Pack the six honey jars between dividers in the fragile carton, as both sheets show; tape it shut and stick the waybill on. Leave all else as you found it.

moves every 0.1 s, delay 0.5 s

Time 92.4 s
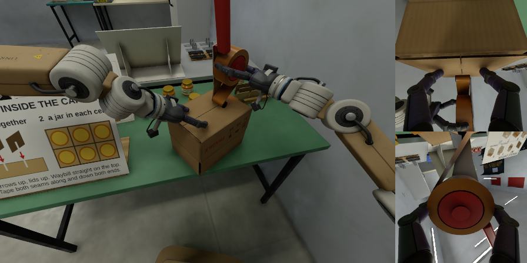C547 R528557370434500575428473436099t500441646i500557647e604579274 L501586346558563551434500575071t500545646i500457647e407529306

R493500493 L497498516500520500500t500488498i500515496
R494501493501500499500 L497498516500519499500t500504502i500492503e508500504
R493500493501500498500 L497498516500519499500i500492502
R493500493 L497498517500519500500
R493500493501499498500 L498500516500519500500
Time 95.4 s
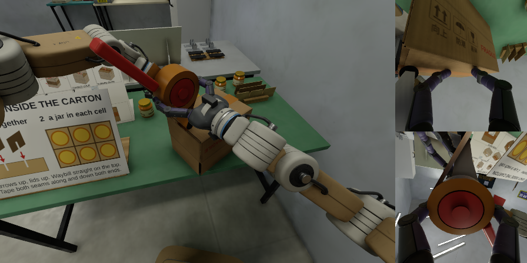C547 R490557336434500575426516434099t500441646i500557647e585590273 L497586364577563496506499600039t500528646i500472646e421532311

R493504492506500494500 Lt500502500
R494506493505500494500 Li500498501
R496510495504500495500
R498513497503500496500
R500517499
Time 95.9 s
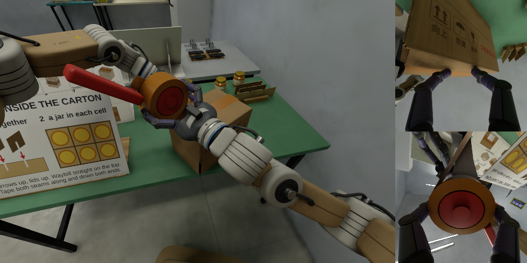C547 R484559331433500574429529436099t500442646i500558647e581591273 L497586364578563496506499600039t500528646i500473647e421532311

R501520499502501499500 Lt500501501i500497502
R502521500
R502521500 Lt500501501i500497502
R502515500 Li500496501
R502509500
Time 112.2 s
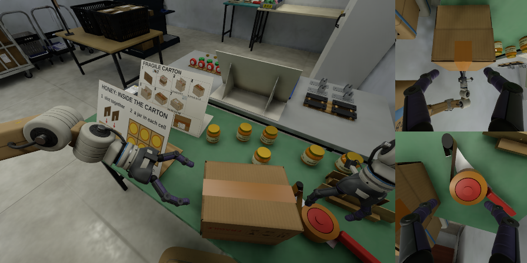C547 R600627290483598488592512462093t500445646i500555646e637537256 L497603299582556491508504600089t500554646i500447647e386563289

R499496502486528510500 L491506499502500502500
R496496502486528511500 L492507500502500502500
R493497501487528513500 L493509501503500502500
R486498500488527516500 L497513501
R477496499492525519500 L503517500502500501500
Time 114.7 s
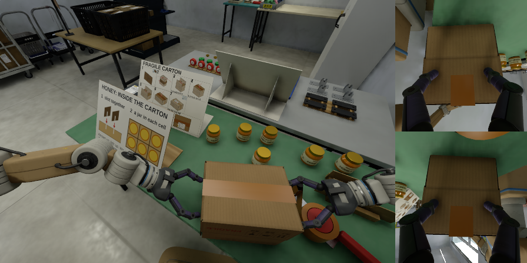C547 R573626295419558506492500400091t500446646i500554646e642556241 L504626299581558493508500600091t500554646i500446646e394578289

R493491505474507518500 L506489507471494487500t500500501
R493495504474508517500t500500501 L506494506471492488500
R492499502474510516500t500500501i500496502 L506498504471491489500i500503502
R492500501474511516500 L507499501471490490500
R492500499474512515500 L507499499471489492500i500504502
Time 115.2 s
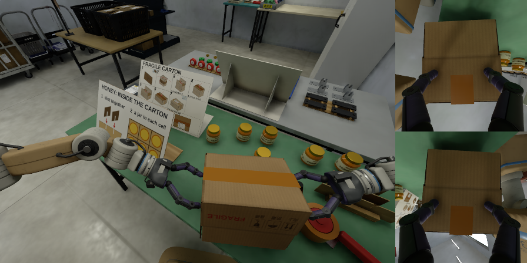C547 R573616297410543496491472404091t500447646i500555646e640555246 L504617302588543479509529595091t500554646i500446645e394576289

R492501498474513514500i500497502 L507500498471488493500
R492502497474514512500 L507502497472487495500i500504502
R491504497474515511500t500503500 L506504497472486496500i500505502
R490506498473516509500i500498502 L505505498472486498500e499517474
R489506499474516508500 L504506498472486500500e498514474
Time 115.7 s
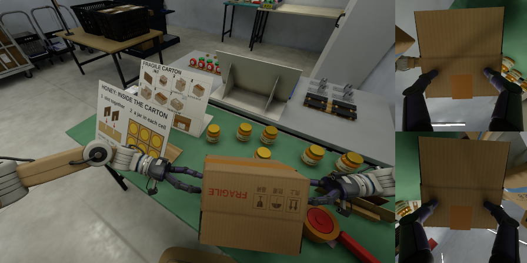C547 R573614298401513498492430429092t500445646i500553646e636564251 L504615305596513477508571570091t500554646i500446646e396583285

R488507499473517507500t500503501 L504506498472485501500t500498500i500506501e497512472
R488506499473516505500t500503501 L504506498473485503500t500494500i500511501
R488505499473513504500 L504505498473488505500t500493500i500512501
R487505500473510503500t500504501 L503505499473492506500
R487505500472508502500 L503505500473494506500t500496500i500509501
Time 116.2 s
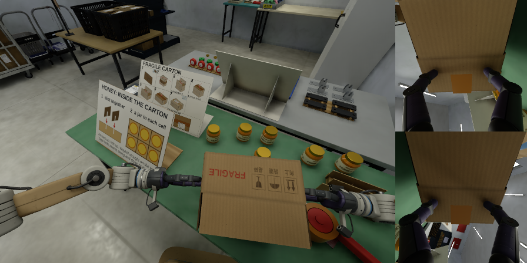C547 R572617298402498521496404471091t500445646i500553646e635578237 L504617306600497496504596529092t500553646i500445646e395593273

R487505500472507502500t500505500i500496500 L503505500473495507500t500499500i500506501
R487504500472507502500t500508500i500491500 L503504499473496508500i500505501
R487503500473506502500t500509500i500489500 L503504499473497508500t500500501i500503501
R488502500473505502500t500508501i500491501 L504503499473497508500
R490502500473505501500t500506501i500495501 L506502499474497509500t500501500i500502501
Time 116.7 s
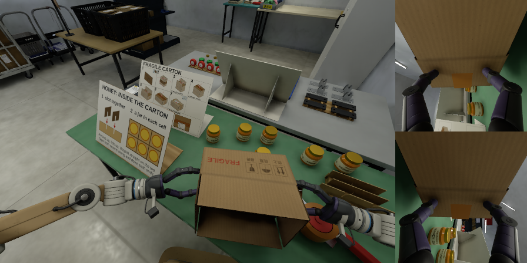C547 R571621299409506542502402519091t500445646i500553647e632586219 L502621308599505516498598481087t500551646i500447646e392596262

R491502499472505501500t500504501i500498501 L507501498474497509500i500501501
R491502497472505501500t500503500i500500501 L508501497474498509500
R490503496472504501500i500501500 L507503496474499510500i500500501
R491505495472503500500t500502500i500502500 L508504494474500510500
R494509495472502500500 L511509493474500510500
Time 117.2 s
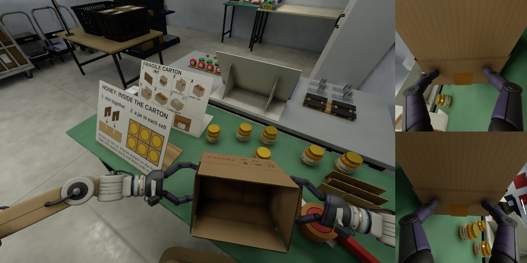C547 R569624299414526545509422562086t500446646i500549646e631586214 L500625309595525517491577437087t500552646i500448645e390595262

R497514494472502500500i500502501 L514513493474500510500
R500518495472502500500 L517516494474501510500
R500518496474501500500t500501501i500503501e496500534 L517517495476502509500
R497516498483500501500e497499526 L514516495484501506500
R495513499e497500514 L509512495
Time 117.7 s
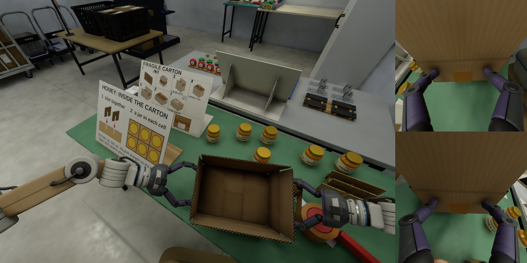C547 R568628297418547534515461591086t500446645i500549646e633584219 L500628308588547505485538409087t500552645i500448646e393592271

R497506498 L503505496499501500500
R502499497 L496498498
R512491496500500500500 L485491501
R522481495 L476481504t500501500i500500501
R525461495t500499500i500501500e519470494 L474461505i500499500
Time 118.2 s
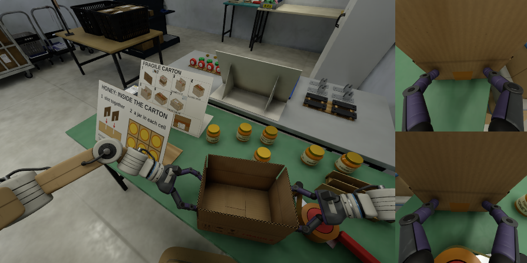C547 R572638294420558515518500598086t500447646i500550646e633583231 L504638306580558486483500402087t500552645i500448646e405592283

R521447495e520465493 L478448503
R512461496e512476496 L486461501
R503483497
hold
hold
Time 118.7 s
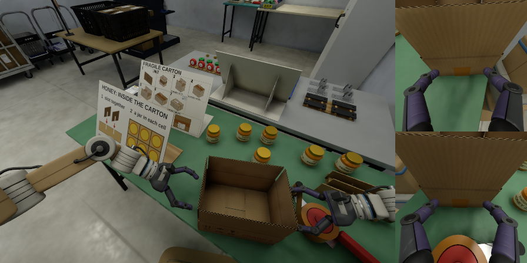C547 R578634293419557515518500598088t500447646i500552647e635580231 L498634307580558485482500402089t500553646i500447647e401590282

hold
hold
hold
hold
hold
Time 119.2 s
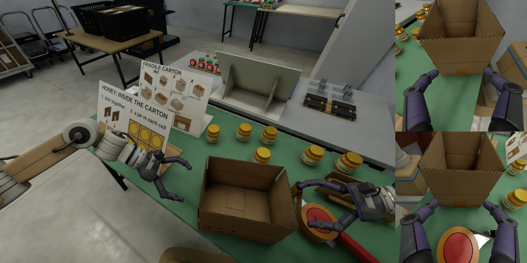C547 R583621292419557515518500598090t500446646i500553647e641570228 L493622308580558485482500402090t500553646i500447646e396584284

R511503520511497492500t500512500i500489500
R522507541522494484500
R526507548525491479500t500511500i500489500
R526504544524489478500i500489500e498490527
R526499539523487477500t500503500i500488500
R525496534522485477500t500503500i500488500
R523493530520482477500t500511500i500488500
R521491525518481478500t500512500i500487500
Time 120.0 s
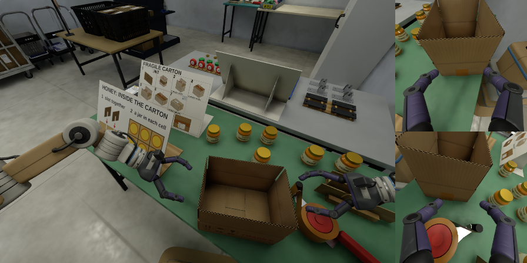C547 R589624303426564522511479597071t500457646i500544647e640570233 L493622308580557485482500402090t500553646i500447646e396584284

R519489521517479478500t500512500i500487500e498482518
R518489516515478478500t500513500i500492500
R518488513514476478500t500513499i500494499
R516489509512475479500t500504499i500493498e498482513
R514490505511475480500t500509496i500482493e500481511
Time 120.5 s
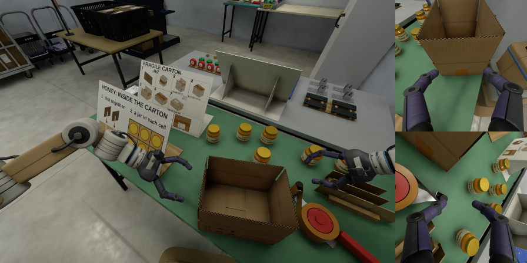C547 R602623322446578532470447579045t500466647i500528647e638565245 L493621308580557485482500402090t500553646i500447646e396584284

R514491502510474481500t500503499i500495499
R513493499508472482500t500510497i500491496e498484509 L499498499
R512495496506471482500t500499502i500508503e497486508
R512496493505470482500e498484507
R512499490503470483500e497485505
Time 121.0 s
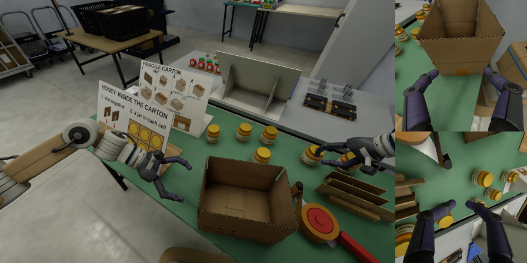C547 R612619330462586534424450542017t500481646i500515646e638556252 L493621308580557485482500402090t500553646i500447646e396584284

R513503486502470484500i500504502e499486504
R514506483500469485500e498487504
R516510479498469486500
R518512476497469487500
R522517471495469487500e500494503
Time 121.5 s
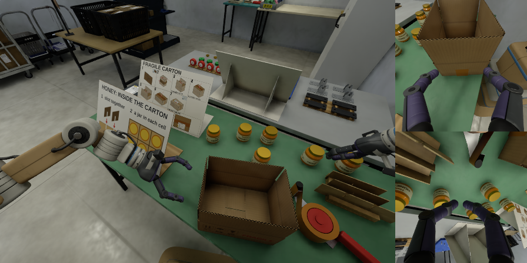C547 R619617329473591530404473496008t500486645i500511645e638548255 L493621308580557485482500402090t500553646i500447646e395584284

R526520467493469487500
R532521463491470487500
R534520463491473488500
R524513475494483492500
R508504490497494496500
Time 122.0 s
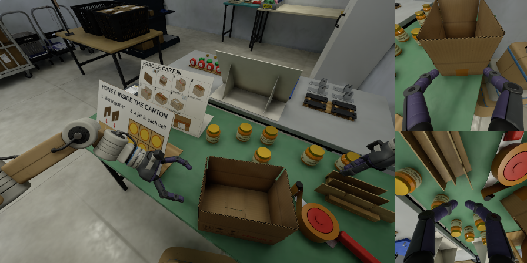C547 R629622318485597516420498440014t500485646i500515647e638542255 L493621308580557485482500402090t500553646i500447646e396584284

R500499498
R498498499500500499500
R499498499
hold
hold
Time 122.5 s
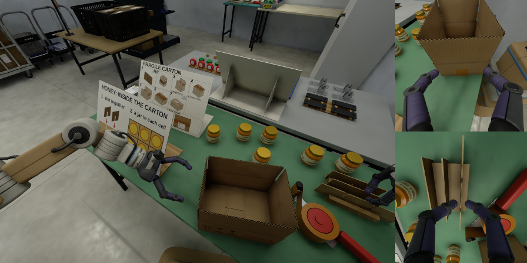C547 R643632303499600501452500412014t500485646i500515647e638542254 L493621308580557485482500402090t500553646i500447646e395584284

hold
R498498500
hold
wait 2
R500511500
R500523501
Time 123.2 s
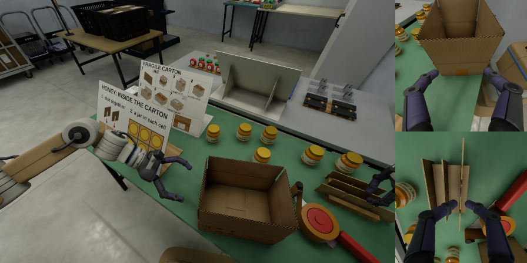C547 R643632303500600500452500412014t500485646i500515647e638542254 L493621308580557485482500402090t500553646i500447646e395584284

R499524500
R499517499
R499508498
R499502499
hold
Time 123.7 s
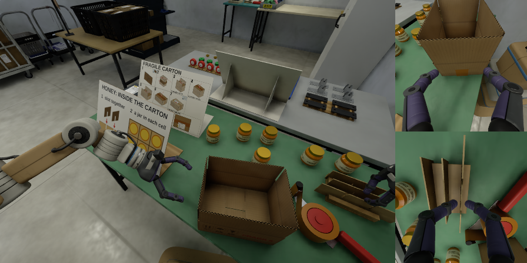C547 R643634304500600500452500412014t500485646i500515647e638543255 L493621308580557485482500402090t500553646i500447646e396584284

Rt500504500i500494500
hold
Rt500505500i500494500
Rt500505500i500494499
Rt500504500i500494499
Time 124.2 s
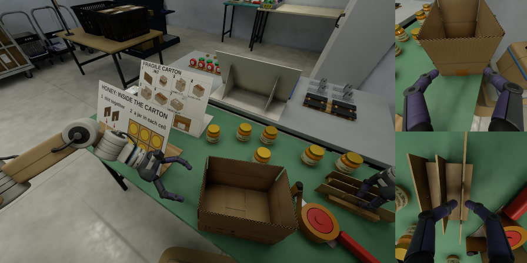C547 R643642304500600500452500412014t500485646i500515647e637547256 L493621308580557485482500402090t500553646i500447646e395584284

Rt500505500i500495500
Rt500507496i500488494
R499498499t500515491i500476486
Rt500522486i500467477
Ri500469479
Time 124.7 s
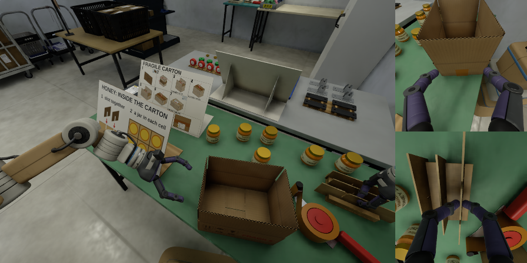C547 R643642304500600500452500412001t500491646i500508647e637547256 L493621308580557485482500402090t500553646i500447646e395584284

Rt500521488
Ri500469480
hold
R499497499
R499496499
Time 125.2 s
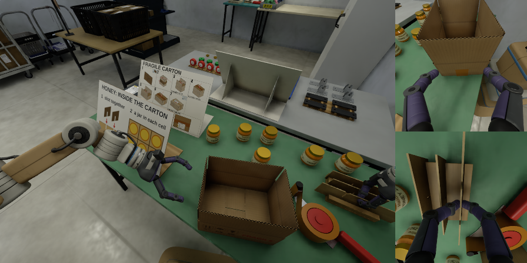C547 R643642304500600500452500412000t500493645i500506646e637547256 L493621308580557485482500402090t500553646i500447646e395584284

R499490499
R499482499
R499473499
R499466499e501481498
R499459499e500474499
R499457499e500473499
R499470499e499481500
hold
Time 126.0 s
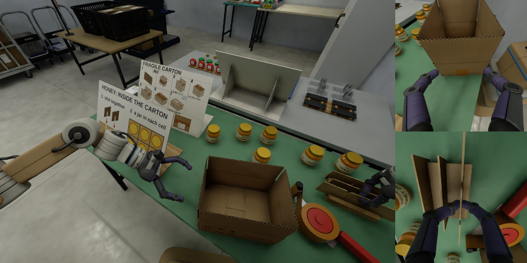C547 R643639304500600500452500412000t500493645i500506646e637546255 L493621308580557485482500402090t500553646i500447646e395584284

hold
R499498499
R497495500500499500500 L499497499t500494500i500507500
R484482510499494501500e491486513 L499490499t500488500i500513500
R470467519499488501500e483474522 L499482499500501499500i500513500
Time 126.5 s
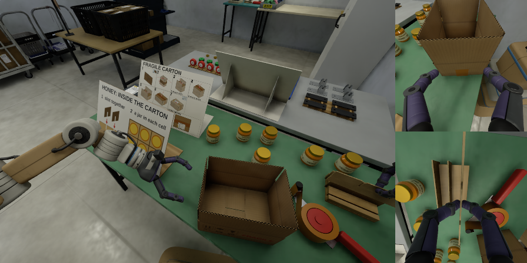C547 R643621304500600501452501412000t500493645i500506646e639535253 L493621308580557485482500402090t500553646i500447646e396584284

R460457523499484500500e477466525 L498479500t500493500i500512500
R457456519499482500500e475465522 L498480500t500496500i500512500
R456458514498482500500e473466519 L499482499t500497500i500512500
R453459510498481501500e472468517 L500483498500501500500t500489500i500512500
R451463507499480501500e472469513 L500485499t500488500i500512500
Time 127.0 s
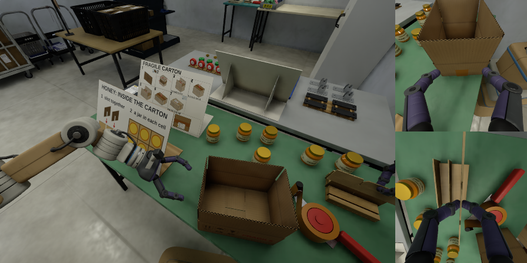C547 R643620304500600500453500412000t500493645i500506646e637532255 L493620308580558485482500402084t500550646i500450646e395583284

R449465504499479501500e470470511 L500485499t500488500i500512500
R446467501499478500500e470473510 L499485500t500488500i500511500
R444470497498477500500e468473508 L499486500t500488500i500505500
R444474493498477501500e468475506 L500486499t500493500
R444477490499476501500 L500486499t500495498i500510497
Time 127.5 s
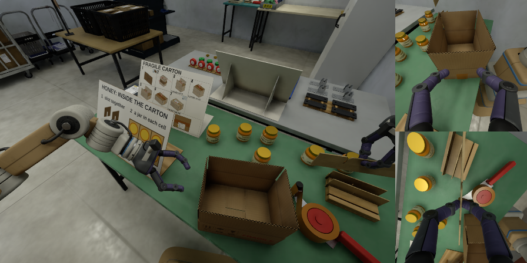C547 R622599314500600498481498402000t500493645i500506646e625514264 L493611308581557484481500402054t500539646i500469646e395580287

R443480487499475501500 L500486499500500501500t500497500i500502500e499490507
R443483483499474500500 L500486500t500493498i500510497e498487507
R443487479499474500500 L500487499t500499501i500498501e498488506
R443489475499473500500 L501486499500499500500t500497499i500506498e498490504
R446494472498472501500 L501486498t500502502i500495502
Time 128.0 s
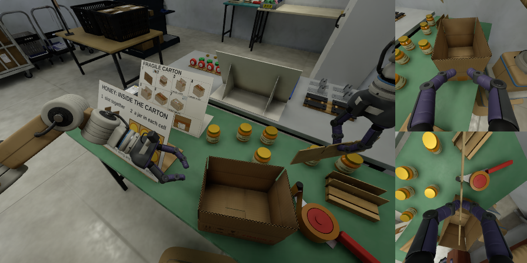C547 R592582315502600496523496403000t500493645i500506646e611499267 L493604308581557484480500402019t500518646i500483647e395577289

R447497468498471501500 L501485498t500502501
R451501465499472501500 L500486498t500502501
R455503464499475500500 L501487497
R471503475499483500500 L501491497
hold
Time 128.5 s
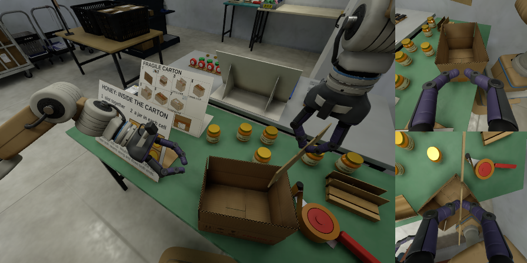C547 R563574306505600496564494424000t500493645i500506646e596491268 L493597309580558484481499402008t500514645i500489645e394572292

R500499498
hold
hold
R500499499500500501500
B500500499
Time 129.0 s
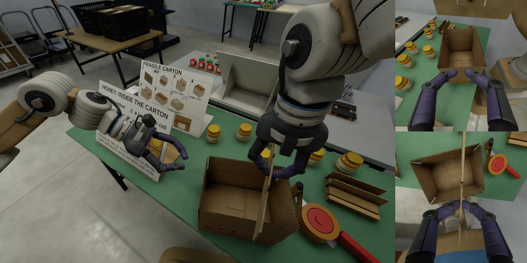C547 R540575290508600497591491460000t500493645i500506646e583488269 L493591308580558484481500402014t500515646i500485647e394569293

B500499494
B500499485
B499499477
B499498469
B499497461
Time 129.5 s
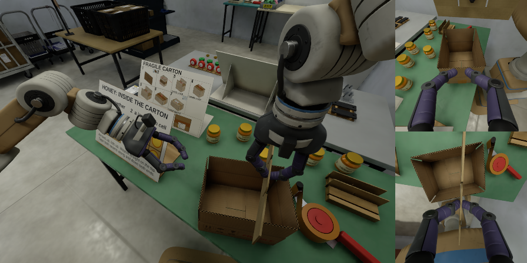C547 R540575290507600497591492460000t500493645i500506646e584488269 L493591308580558484481499402014t500515646i500485647e394569293

B499497454
B498497446
R501499498 B498497441
B498496433
B497495428
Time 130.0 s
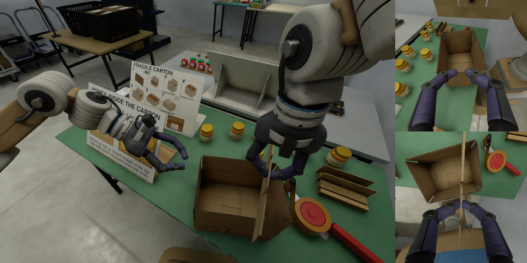C547 R540575290507600497592492460000t500493645i500506646e584488269 L494591308580557484481499402014t500515646i500485647e395569293

B497495423
B497495422
B497495417
B497495415
B497495413
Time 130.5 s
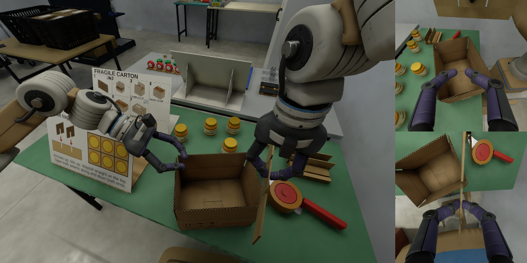C547 R540575290507600497592492460000t500493645i500506646e584488269 L493591308580557484481499402014t500515646i500485647e395569293

B497495412
B497495412
B497495413
B497495416
B497495417
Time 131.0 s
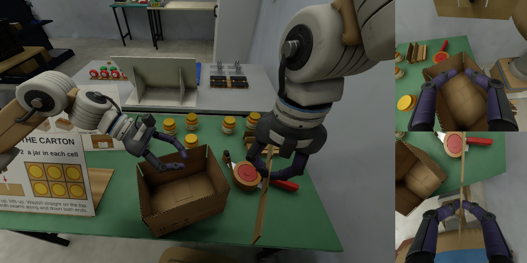C547 R540575290507600497592493460000t500493645i500506646e586488266 L493591308580558484481499402014t500515646i500485647e397569296

B497495421
B497495424
B498496429
B498496433
B498496438
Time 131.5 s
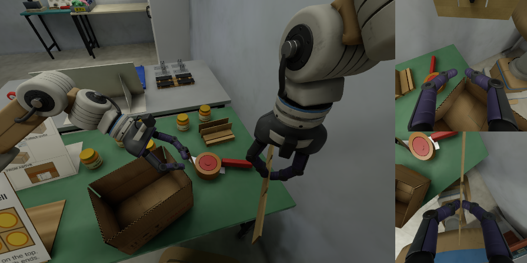C547 R540575290507600497592493460000t500493645i500506646e584488269 L493591308580558484481499402014t500515646i500485647e394569293

B498497445
B498497453
B498498461
B499498468
B500499476
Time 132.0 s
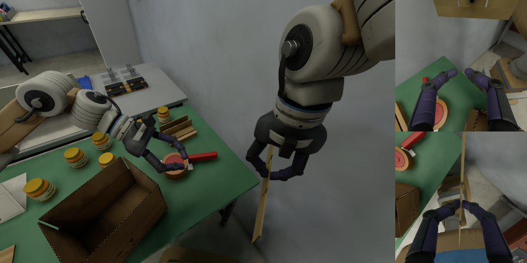C547 R540575290507600497592493460000t500493645i500506646e584488269 L493591308580558484481499402014t500515646i500485647e394569293

B500499484
hold
hold
hold
hold
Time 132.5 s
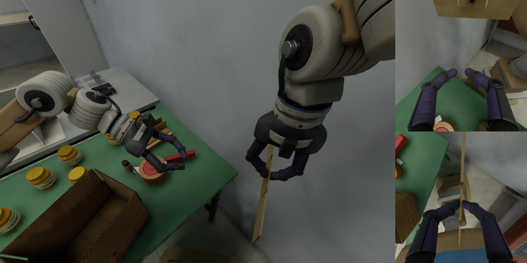C547 R540575290507600497592493460000t500493645i500506646e584488269 L493591308580558484481499402014t500515646i500485647e394569293

hold
L490509513505504501500
L478520527510508501500e492489499
L470524535515510502500e491485500
L469522534518510503500e494485502
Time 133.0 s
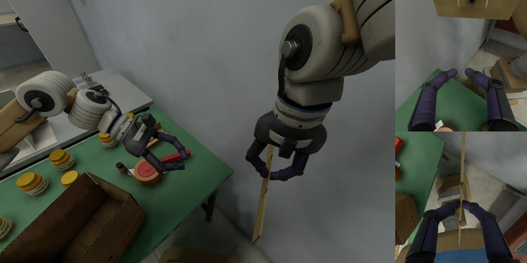C547 R540575290507600497592493460000t500493645i500506646e584488269 L493591308580558484481499402014t500515646i500485647e394569293

L468520533520511505500e495480504
L467518532522512506500
L466514532524514508500e498478505
L464512532526516510500e499477505
L466509530527518511500
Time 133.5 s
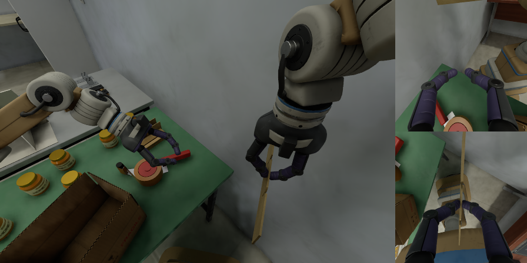C547 R540575290507600497592493460000t500493645i500506646e584488269 L485598317578560484472511405014t500515646i500485647e392566293

L468508529526519511500
L469507528525520512500
L470507529525521513500
L472507528525523513500
L474508527523523513500
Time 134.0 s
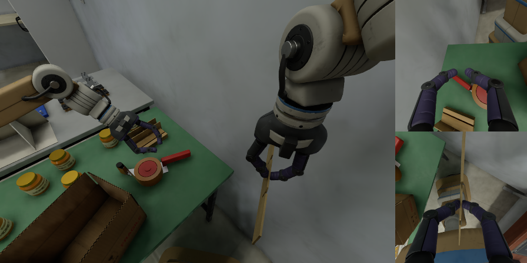C547 R540575290507600497592492460000t500493645i500506646e584488269 L467608335568573493448541425014t500515646i500485647e389555295

L474510527522524513500
L475512528521525513500
L475514528521525513500
L474517527520525513500
L474520525519526513500
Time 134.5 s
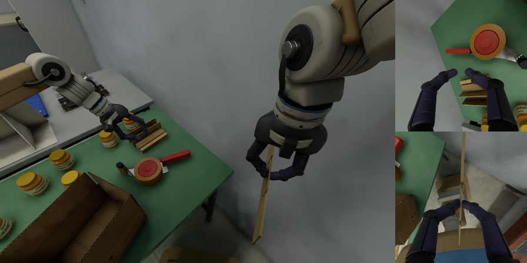C547 R540575290507600497592492460000t500493645i500506646e584488269 L450613351552585507419551472014t500515646i500485647e391549297

L473522525519527514500
L474523523519527514500
L475522520517525513500
R500499498 L484515512511517509500
R499499497
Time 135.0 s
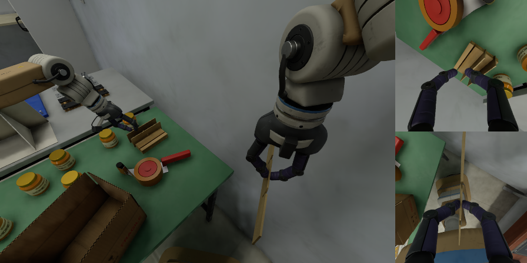C547 R540575290507600497592492460000t500493645i500506646e584488269 L435621366538591519409532526014t500515646i500485647e395547300

hold
hold
hold
hold
hold
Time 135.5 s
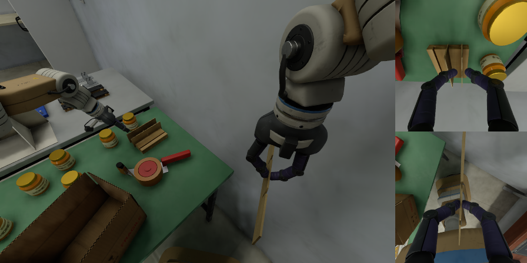C547 R540575290507600497592492460000t500493645i500506646e584488269 L421632377529591530426501568014t500515646i500485647e400550303

R502500498 L502498498
R503500497 L504498497
R503500497
hold
hold
hold
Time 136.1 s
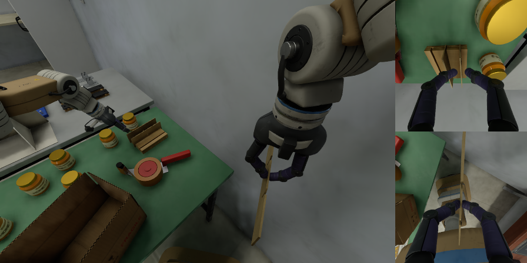C547 R540575289507600497592492460000t500493645i500506646e584488269 L422632378529591531427500568014t500515646i500485647e400550303

L500511497
L499523497
L499524497
L500516498t500495500i500505500
L501508498
L501501497t500495500i500505500
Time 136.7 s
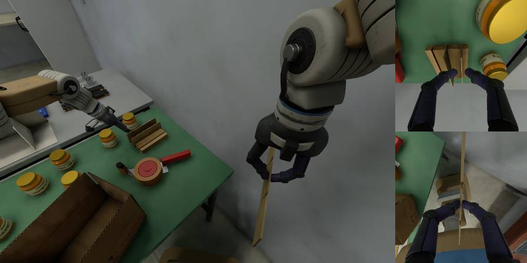C547 R540575289507600497592493460000t500493645i500506646e585488269 L422632377529591531427500568014t500515646i500485647e400550303

Lt500495500i500506500
Lt500495500i500505500
Lt500495500i500506500
Lt500493496i500512494
Lt500485491i500524485
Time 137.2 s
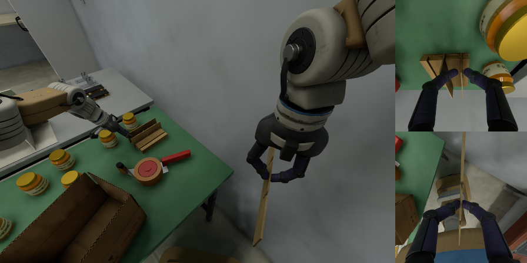C547 R540575289507600497592492460000t500493645i500506646e585488269 L422642377529591531427500568007t500512646i500488647e403556304

Lt500478486i500533477
Li500531479
Li500531480
hold
hold
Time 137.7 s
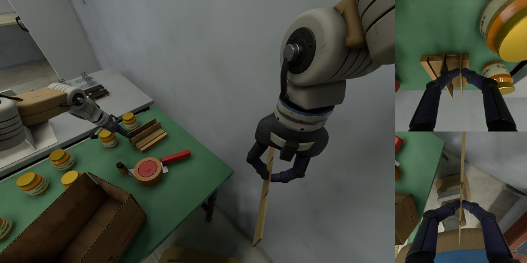C547 R540575289507600497592492460000t500493645i500506646e585488269 L422642377529591531427500568000t500507647i500492648e403556303

hold
L501496498
L501489498
L501481498
L501473498
L501466498
L501458498
L503454496500501499500
